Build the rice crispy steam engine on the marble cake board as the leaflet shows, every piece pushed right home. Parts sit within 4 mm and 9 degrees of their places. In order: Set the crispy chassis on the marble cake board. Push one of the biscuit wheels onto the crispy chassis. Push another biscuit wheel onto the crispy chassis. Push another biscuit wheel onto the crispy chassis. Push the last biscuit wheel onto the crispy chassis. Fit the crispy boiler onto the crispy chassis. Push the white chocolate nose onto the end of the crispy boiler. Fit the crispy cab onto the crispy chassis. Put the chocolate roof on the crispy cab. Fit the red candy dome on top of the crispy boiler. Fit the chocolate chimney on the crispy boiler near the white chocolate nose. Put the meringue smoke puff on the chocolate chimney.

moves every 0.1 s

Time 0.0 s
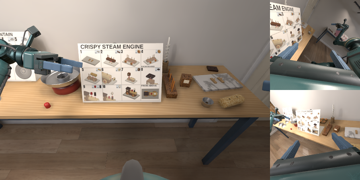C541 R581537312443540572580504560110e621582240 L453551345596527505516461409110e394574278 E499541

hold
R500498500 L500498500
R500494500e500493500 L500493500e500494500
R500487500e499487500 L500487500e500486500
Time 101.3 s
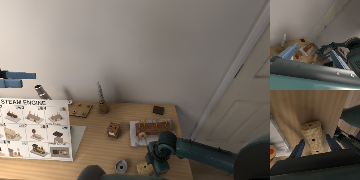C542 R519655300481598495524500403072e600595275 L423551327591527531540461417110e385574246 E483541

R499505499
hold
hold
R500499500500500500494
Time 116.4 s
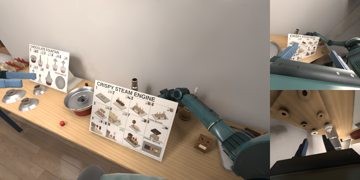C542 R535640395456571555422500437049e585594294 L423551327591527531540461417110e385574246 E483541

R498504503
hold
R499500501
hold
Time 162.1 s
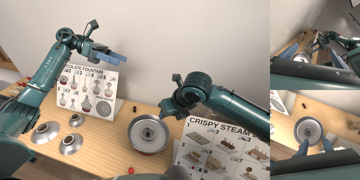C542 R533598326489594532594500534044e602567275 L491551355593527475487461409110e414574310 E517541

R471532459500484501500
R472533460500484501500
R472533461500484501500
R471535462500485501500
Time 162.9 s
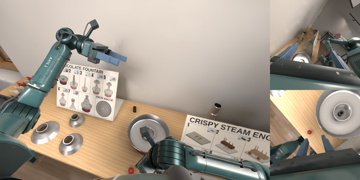C542 R509629296474593526570500572044e597585265 L491551355593527475487461409110e414574310 E517541

R481538483501489501500
R486534491501493501500
R490526498
R494518501500499500500
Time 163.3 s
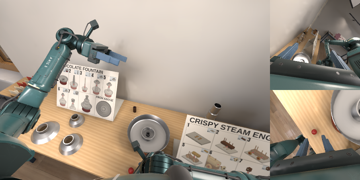C542 R503642293471593524564500577044e593590262 L491551355593527475487461409110e414574310 E517541

R497511502
R498506501
R499503501
hold
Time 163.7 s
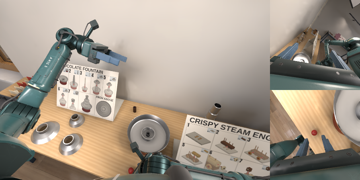C542 R503645293471593524563500577044e592590262 L491551355593527475487461409110e414574310 E517541

hold
hold
R500500500
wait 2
R496508502
R492516505
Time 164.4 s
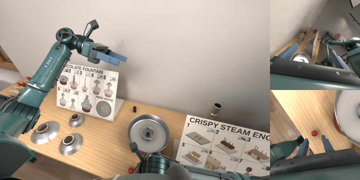C542 R501647294471593524563500577044e591591262 L491551355593527475487461409110e414574310 E517541

R491522506
R491523506
R493519505
R495512503
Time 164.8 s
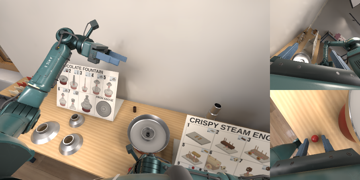C542 R498655296471593524563500577044e586593263 L491551355593527475487461409110e414574310 E517541

R498506502501500501500
hold
R501500500500500500500
R500500500500500500495
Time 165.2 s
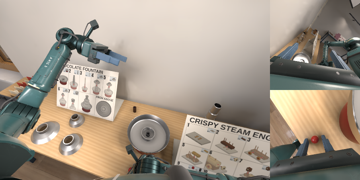C542 R498656296470592524563500578044e585594262 L491551355593527475487461409110e414574310 E517541

R500500500
hold
R500500500500500500495
hold
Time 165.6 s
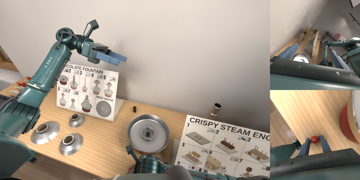C542 R498656296470592524563500578034e585594262 L491551355593527475487461409110e414574310 E517541

R500500500500500500495
hold
R500500500500500500495
hold
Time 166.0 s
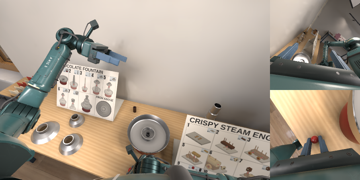C542 R498656296470592524563500578025e585594262 L491551355593527475487461409110e414574310 E517541

R500500500500500500495
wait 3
R500500500500500500505
hold
hold
R501491501e501500500
R501481501499501500500
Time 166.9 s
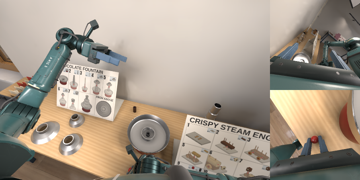C542 R498655296470592524563500578024e586594262 L491551355593527475487461409110e414574310 E517541

R502468502499503500500
R504458505499506499500 L501501501500500501460
R508450509498509499500 L509509506498497504460
R512446514498511499500e503486514 L518518513496494509460
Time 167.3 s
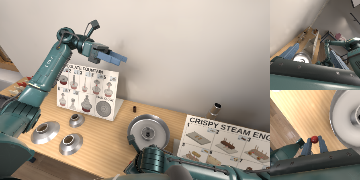C542 R500638298473593525569501572024e588589266 L492552356593529476489460409100e415574310 E517541

R517446518498513499500e504485513 L523529517494490516460
R521448522498514499500 L524538519492486521460
R524452526499514499500 L520545517491482524460
R527455529499514498500 L516548515491480524500
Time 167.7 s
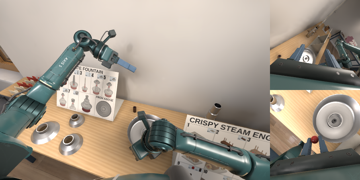C542 R508616307479594528582501557024e590582272 L502568363585552488518451415064e418572314 E517541

R530457531499514499500 L511550514492478524500
R532460533499514499500 L508551512493476523500
R533464536500514500500e508482508 L504551510494475521500
R533465538500515500500 L502552510496474520500
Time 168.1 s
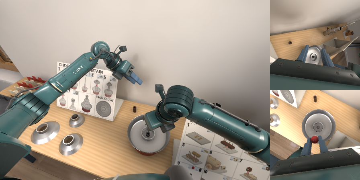C542 R522599321486594531592501539024e594573277 L505589369564577506560455434042e420571315 E517541

R533468539501514501500 L500550510497474519500
R534470540502514501500 L500549508498474518500e519510501
R537473540501513500500 L498550508500472518500
R538477538500512499500 L497550507501472517500
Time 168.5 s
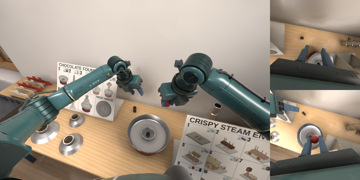C542 R536586338492594534598502519024e597564279 L505611372535591523590474465042e427575316 E517541

R534482531500510499500 L496546506503475514500
R528486523500507498500 L496544505504478513500
R516493512500504498500 L496539505504481511500
L497536504504483508500
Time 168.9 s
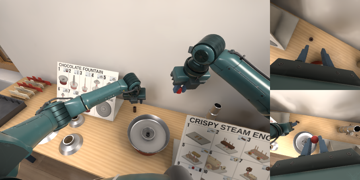C542 R547580347497594534600500509024e599559281 L504627375510594534599492493042e437580315 E517541

R500500501500500500500 L497531504503488506500
R499500500 L498527504502492504500
L499518505501495502500e509498503
L500512504e504495504
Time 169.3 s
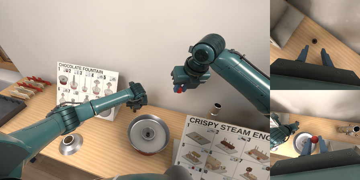C542 R548580348497594534600500509024e599559281 L503641376496593537600500510042e443583314 E517541

L500505504
L500503501
L500501500
hold
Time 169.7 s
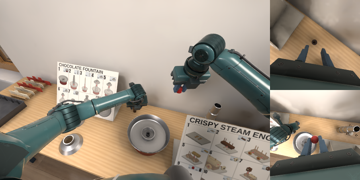C542 R548580348497594534600500509024e599559281 L503642378496593538599500510042e444582315 E517541

hold
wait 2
L498508504
L496517509501500500500
L496523511
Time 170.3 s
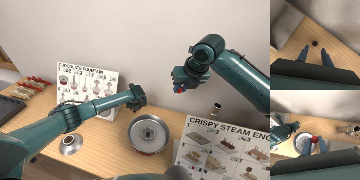C542 R548580348497594534600500509024e599559281 L502646379496592538599500510042e445582314 E517541

L497523511
L498518509
L499513506
L500506503
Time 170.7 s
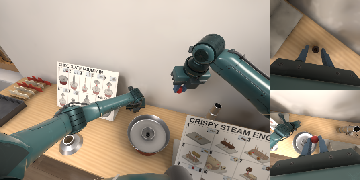C542 R548580348497594534600500509024e599559281 L501654383496592538599500510042e449583314 E517541

hold
L500500500
L500500500500500500494
hold
L500500500500500500494
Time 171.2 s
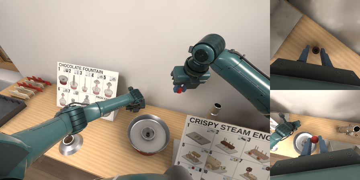C542 R548580348497594534600500509024e599559281 L501654383496592538599500510036e449583314 E517541

L500500500500500500494
hold
L500500500500500500494
hold
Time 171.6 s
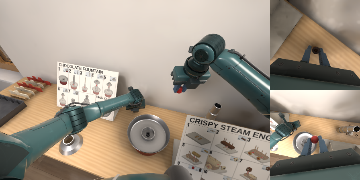C542 R548580348497594534600500509024e599559281 L501654383496592538599500510024e449583314 E517541

L500500500500500500494
hold
L500500500500500500494
hold
L500500500500500500494
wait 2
